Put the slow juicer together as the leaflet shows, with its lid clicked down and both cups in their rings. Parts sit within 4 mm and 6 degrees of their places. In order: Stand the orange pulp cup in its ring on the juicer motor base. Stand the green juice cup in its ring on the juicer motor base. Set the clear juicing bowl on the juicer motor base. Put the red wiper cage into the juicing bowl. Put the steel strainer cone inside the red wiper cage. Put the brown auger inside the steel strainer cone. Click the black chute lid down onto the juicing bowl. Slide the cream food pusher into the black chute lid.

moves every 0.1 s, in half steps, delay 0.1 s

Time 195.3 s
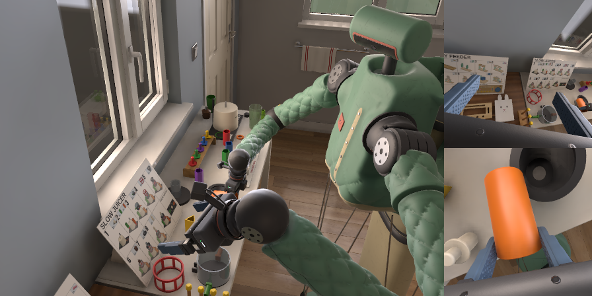C533 R512777581492600504547500588058e569740693 L478641403432557547551490585110e616682352

R500466496485526480500
R500468496485526480500
R497468496483526481500e491492500
R498468495482526482500e486478511
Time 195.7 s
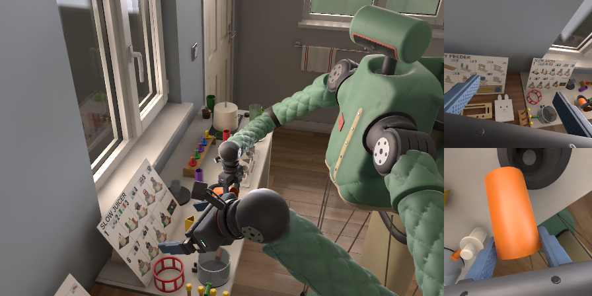C533 R511770580508599493564500577058e567739693 L479641403432557547551490585110e616682352

R496464494482526482500e491484509
R495466493482526482500e502500501
R494468495481526484500e510508498
R495468493480526486500e513510500
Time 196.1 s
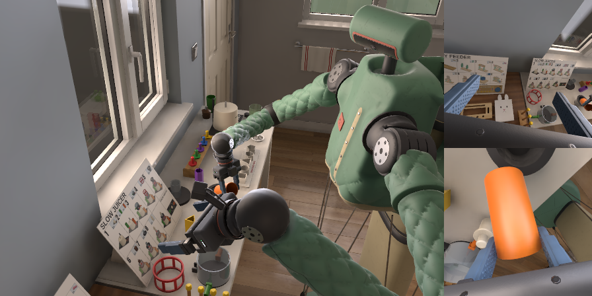C533 R510763578518596478577500563058e566736695 L479641403432557547551490585110e616682352

R493466492477528487500
R491466491477528489500
R487468489477526489500
R486470487476526491500
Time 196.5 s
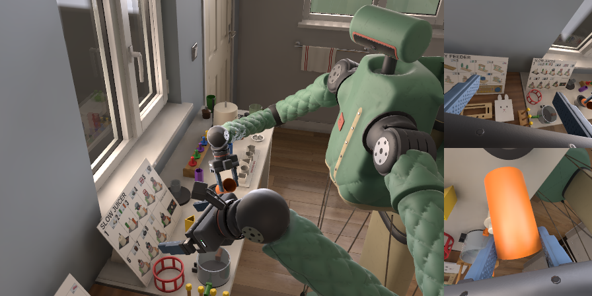C533 R508757576521589460589500546058e571738696 L479641403432557547551490585110e616682352

R485482484476526491500
R487496485477526493500
R491510487476528495500
R496520489476528495500
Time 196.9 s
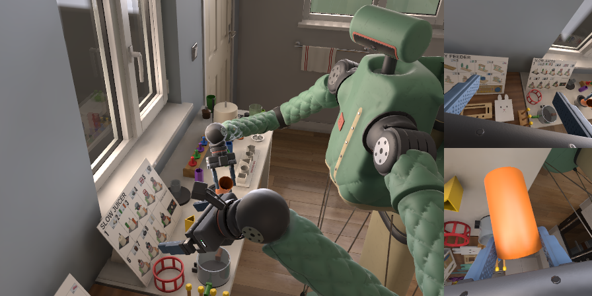C533 R505753573518579441596500529058e577741696 L479641403432557547551490585110e616682352

R502524492475526497500
R503524493474526499500
R504522495474528499500
R506522496476526500500
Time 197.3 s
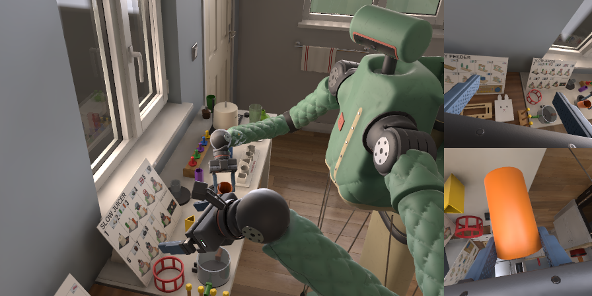C533 R504758570506566425600500509058e592747696 L479641403432557547551490585110e616682352

R508522497475526501500
R509520500474526503500
R513520502474528503500
R514518502476528504500
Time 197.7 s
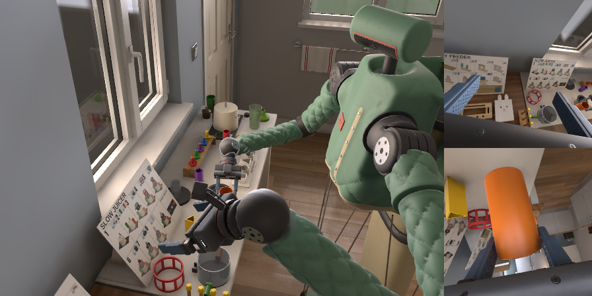C533 R505763569491551414599500489058e609753693 L479641403432557547551490585110e616682352

R513518504478524505500
R512522503480520506500
R507540503489512504500
R504554502e525522472
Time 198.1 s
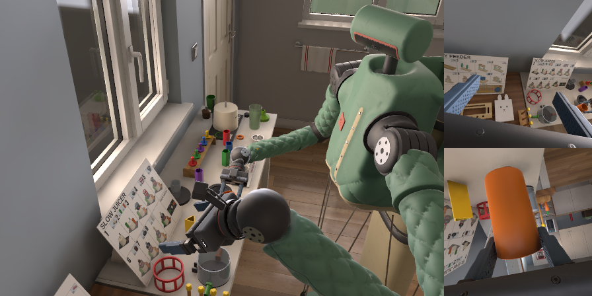C533 R508768570474536410596500472058e627757688 L479641403432556547551490585110e616682352

R501552503
R501542503
R501532503500500500500
R504522502
